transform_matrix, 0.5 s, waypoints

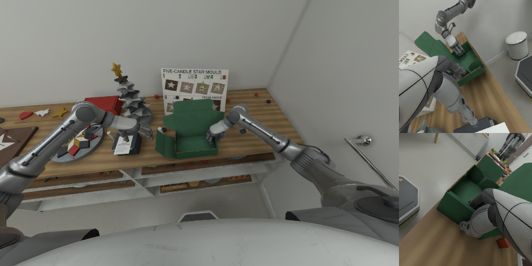R 549 -130 28, 0 0 -100, -11 99 0, 3, tips 18 46 132, 25 66 134, 7 65 133, -10 64 130. L 519 267 142, 1 -9 -100, -9 99 -9, 104, tips 9 10 133, 25 -113 135, 6 -108 135, -11 -108 132. Base. Head -4 53. Camera 129 -4 692, 59 -5 -80, -8 -100 0
right matrix: -0.994 -0.109 -0.002 0.549 -0.109 0.994 -0.002 -0.130 0.002 -0.002 -1.000 0.028; gripper: 0.003; thumb: 0.018 0.046 0.132; index: 0.025 0.066 0.134; middle: 0.007 0.065 0.133; ring: -0.010 0.064 0.130
left matrix: -0.996 -0.092 0.011 0.519 -0.092 0.992 -0.089 0.267 -0.003 -0.090 -0.996 0.142; gripper: 0.104; thumb: 0.009 0.010 0.133; index: 0.025 -0.113 0.135; middle: 0.006 -0.108 0.135; ring: -0.011 -0.108 0.132
base: 0.000 0.000 0.000
head: -0.076 0.932

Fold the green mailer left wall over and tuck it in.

right matrix: -0.994 -0.109 0.000 0.549 -0.109 0.994 -0.001 -0.130 0.000 -0.001 -1.000 0.028; gripper: 0.000; thumb: 0.011 0.074 0.118; index: 0.023 0.051 0.128; middle: 0.006 0.056 0.129; ring: -0.010 0.060 0.129
left matrix: -0.997 -0.074 0.015 0.524 -0.075 0.990 -0.116 0.274 -0.007 -0.117 -0.993 0.105; gripper: 0.101; thumb: 0.009 0.008 0.134; middle: 0.006 -0.111 0.135; ring: -0.011 -0.112 0.131
head: -0.074 0.931
